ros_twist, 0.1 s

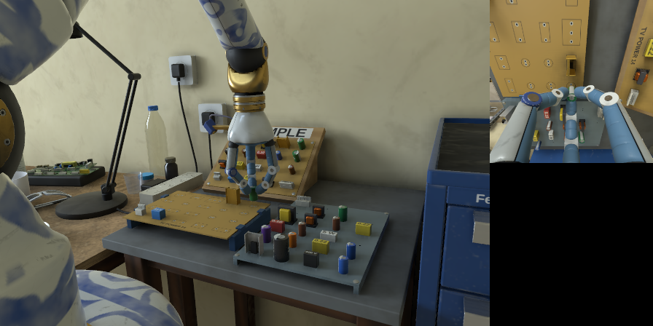R 587 87 56, 1 1 -100, 87 -48 0, 11, tips 0 -13 146, 12 7 146, -12 7 146. Base. Camera -13 -245 277, 84 49 -24, 49 -87 -5

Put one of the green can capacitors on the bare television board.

twist: {linear: {x: -0.005, y: 0.000, z: -0.019}, angular: {x: 0.00, y: 0.00, z: -0.04}}
gripper: {position: 0.000}
thumb: {thumb_x: 0.000, thumb_y: 0.000, thumb_z: 0.000}
index: {index_x: 0.000, index_y: 0.000, index_z: 0.000}
middle: {middle_x: 0.000, middle_y: 0.000, middle_z: 0.000}
cmd_vel: {linear: {x: 0.000, y: 0.000}, angular: {z: 0.00}}
